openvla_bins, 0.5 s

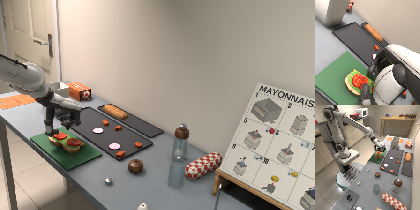R -372 109 1118, -6 92 39, 55 -29 78, 19, tips 24 38 154, 24 96 156, 9 62 104, -14 57 92, -30 56 83. Base. Camera 632, 8 -91 -40

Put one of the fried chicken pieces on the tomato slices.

221 119 129 100 149 97 42 128 127 128 128 129 129 128 128 128 128 129 128 128 128 128 128 128 128
